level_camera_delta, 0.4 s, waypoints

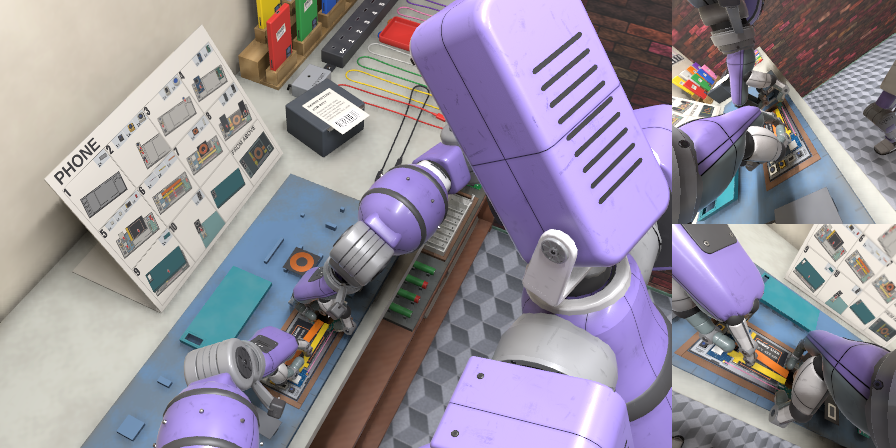R -16 1031 619, 22 97 -14, -82 26 51, 23, tips 17 20 106, 17 73 107, 7 44 74, -10 40 66. L -88 1028 519, 0 100 -1, -46 -1 -89, 0, tips 33 -78 94, 29 -110 121, 5 -40 64, -10 -38 59. Base. Camera 1057, 0 78 63, 100 0 0

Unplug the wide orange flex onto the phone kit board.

R496499503500500500501i500501500m500500500r500500500 L500506499497500502500t500499500i499504501m500500500r500500500 B500500500
